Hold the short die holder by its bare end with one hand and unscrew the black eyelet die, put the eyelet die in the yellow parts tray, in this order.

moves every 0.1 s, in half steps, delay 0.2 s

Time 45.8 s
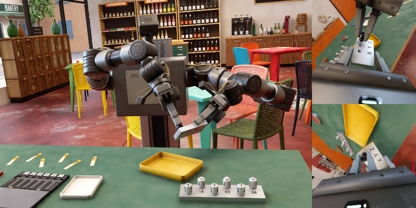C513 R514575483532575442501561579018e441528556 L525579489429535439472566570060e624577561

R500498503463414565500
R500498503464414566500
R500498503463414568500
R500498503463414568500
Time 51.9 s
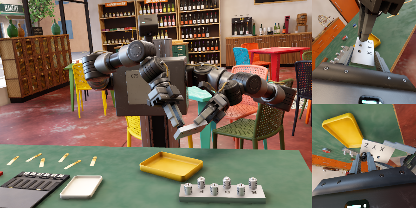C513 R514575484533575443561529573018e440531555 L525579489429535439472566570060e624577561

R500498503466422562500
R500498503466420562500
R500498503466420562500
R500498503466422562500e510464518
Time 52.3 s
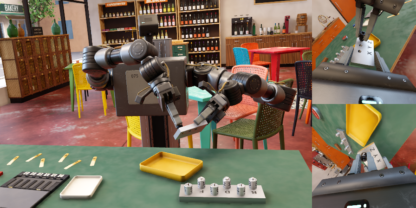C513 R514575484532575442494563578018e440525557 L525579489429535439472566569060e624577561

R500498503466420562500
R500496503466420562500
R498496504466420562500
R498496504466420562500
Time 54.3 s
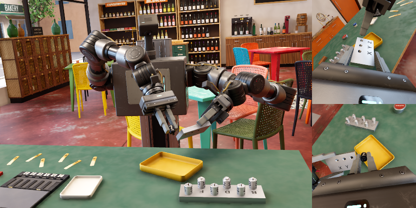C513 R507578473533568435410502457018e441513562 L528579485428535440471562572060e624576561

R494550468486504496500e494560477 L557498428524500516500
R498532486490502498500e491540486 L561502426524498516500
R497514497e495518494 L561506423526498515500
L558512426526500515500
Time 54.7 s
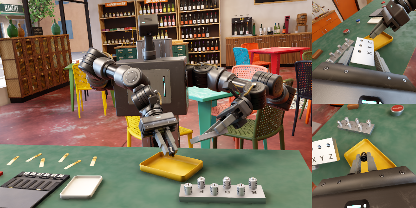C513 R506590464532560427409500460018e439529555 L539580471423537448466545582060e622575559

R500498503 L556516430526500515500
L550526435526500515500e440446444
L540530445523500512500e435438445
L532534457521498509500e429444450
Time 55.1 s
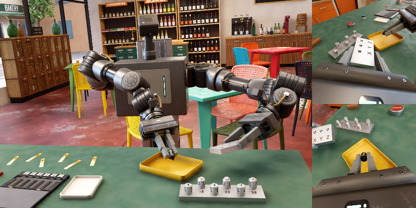C513 R506591463532559426408500460018e439531554 L551583455419538456463525590060e614569550

L529540466519496507500e418462452
L524536469514496507500e423484460
L519542479512496505500e441510473
L509538489511496504500e464520485
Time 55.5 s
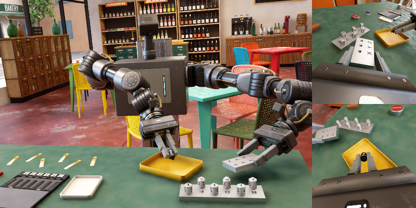C513 R506591463532559426408500460018e439531554 L558592446416538461461508592060e598558538

L503528497508496504500e482518494
L500514500e493512498
Le500506500
L500500503
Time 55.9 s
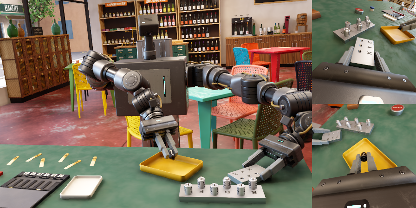C513 R506591463532559426408500460018e439531554 L560599444416539462459501591060e589560535

hold
hold
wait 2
R499498498
hold
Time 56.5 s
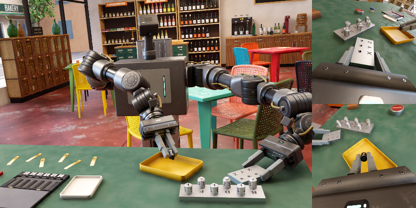C513 R506591463532559426408500460018e439531554 L560599444416538462459501591060e589561535

hold
hold
R500518500 L498502501503502497525
R500534497e498532491
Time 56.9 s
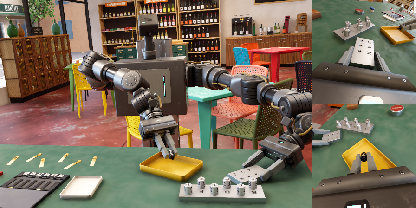C513 R506591463532559426408500460018e439531554 L560599444416538462459501591060e589561535

R502538496e495538491
R500528497499500498518e494530492
R500514500e496516495
R500504503
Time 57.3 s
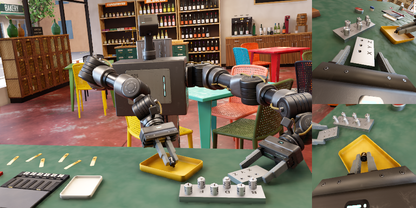C513 R506597462532559426408500460018e439536553 L559599444416539463459500591085e588561534

hold
hold
hold
hold
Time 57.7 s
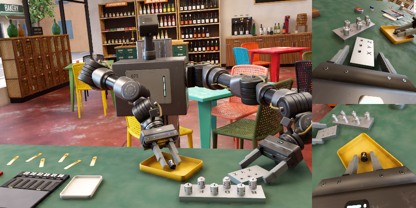C513 R506598463533559426408500460036e438538553 L559599444416539463459500591085e588561534

hold
L500500500
hold
hold
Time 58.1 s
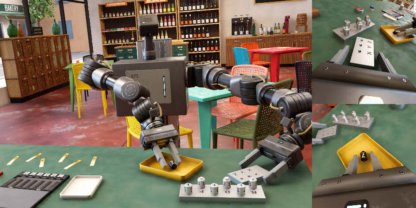C513 R506599463533559426408500460036e438538553 L559599444416539463459500591085e588561534

hold
hold
hold
hold
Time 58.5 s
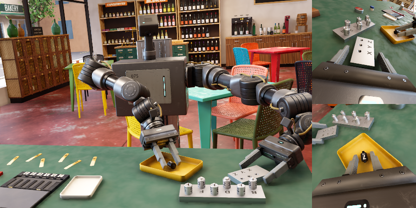C513 R506599463533559426408500460036e438538553 L560599444416539463459500591085e588561534

hold
hold
hold
hold
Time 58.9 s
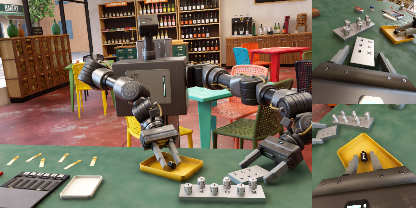C513 R506599463533559426408500460036e438538553 L560599444416539463459500591085e588561534

hold
hold
hold
hold
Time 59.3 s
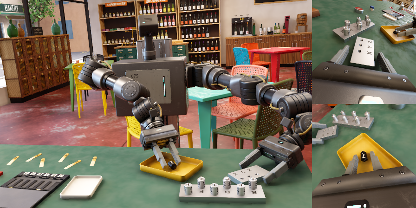C513 R506599463533559426408500460036e438538553 L560599444416539463459500591085e588561534

R498496501501500502506 L501496502
R498478504 L503480503502500493500
R496454511504500502518 L505458509504500486503
R484430531508500504500 L511434525510500478500
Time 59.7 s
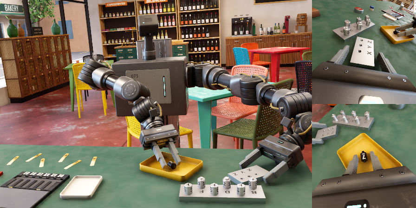C513 R506598463532559426408500460040e438538553 L560599444416540463459500591085e588561534

R476416552511500504512 L519422544512500471504
R468416568511500504500 L524422560513500468500
R467430572509500505504 L527434566512500471500
R473452559508500504500 L523452556512502477500e537442532
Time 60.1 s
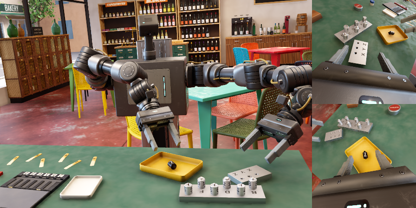C513 R503583470531564430408500460066e434527555 L563585450424555466459500591089e593548537

R484472540507500502500 L515472537508502485500e525460524
R490488519 L507490518e514480514
R497496505 L502500506503500497500
R500502500501500502500
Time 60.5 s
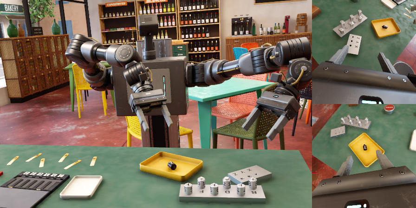C513 R498574481530568433408500460070e426515560 L567576460433567470459500591089e602536544

hold
L498498501
hold
hold
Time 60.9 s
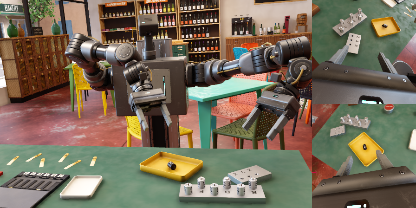C513 R498574481529568433408500460070e426514560 L567577460433568470459500591089e603535544

hold
hold
L497498500
hold
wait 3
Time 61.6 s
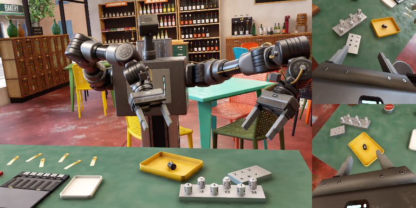C513 R498574481529568433408500460070e426514560 L567576460433568471459500591089e602535544

hold
hold
hold
hold
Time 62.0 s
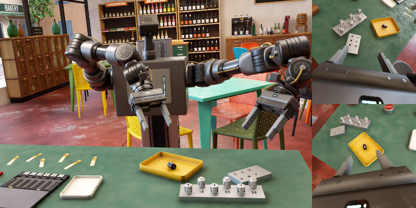C513 R498574481529568433408500460070e426514560 L567576460433568470459500591089e602535544

hold
hold
hold
hold
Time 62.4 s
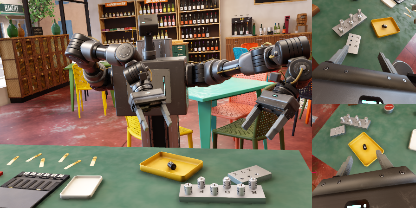C513 R498574481529568433408500460070e426514560 L567576460433568471459500591089e602535544

done
